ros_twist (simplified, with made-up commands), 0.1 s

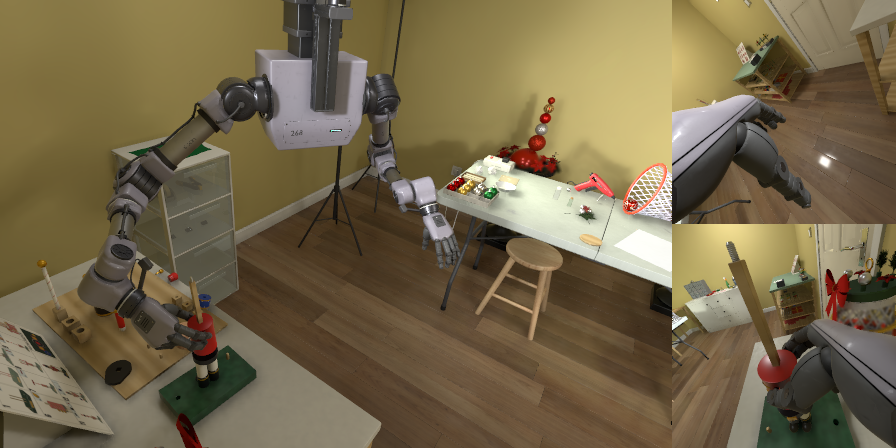R 449 -409 209, -14 75 -64, 98 18 0, 48, tips 15 15 124, 23 78 125, 5 78 125, -12 43 56, -28 40 50. L 306 344 152, 10 12 -99, -99 6 -9, 96, tips 15 12 123, 26 -105 124, 5 -106 125, -16 -106 122, -40 -102 103. Base. Camera 1152 -432 898, -77 37 -51, 39 92 7

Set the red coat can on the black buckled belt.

right_twist: {linear: {x: -0.002, y: 0.000, z: -0.005}, angular: {x: -0.11, y: -0.04, z: 0.09}}
right_gripper: {position: 0.033}
right_thumb: {thumb_x: 0.000, thumb_y: 0.000, thumb_z: 0.000}
right_index: {index_x: 0.000, index_y: 0.000, index_z: 0.000}
right_middle: {middle_x: 0.000, middle_y: 0.000, middle_z: 0.000}
right_ring: {ring_x: 0.000, ring_y: 0.000, ring_z: 0.000}
right_little: {little_x: 0.000, little_y: 0.000, little_z: 0.000}
left_twist: {linear: {x: 0.000, y: 0.000, z: 0.000}, angular: {x: 0.00, y: 0.00, z: 0.00}}
left_gripper: {position: 0.096}
left_thumb: {thumb_x: 0.000, thumb_y: 0.000, thumb_z: 0.000}
left_index: {index_x: 0.000, index_y: 0.000, index_z: 0.000}
left_middle: {middle_x: 0.000, middle_y: 0.000, middle_z: 0.000}
left_ring: {ring_x: 0.000, ring_y: 0.000, ring_z: 0.000}
left_little: {little_x: 0.000, little_y: 0.000, little_z: 0.000}
cmd_vel: {linear: {x: 0.000, y: 0.000}, angular: {z: 0.00}}
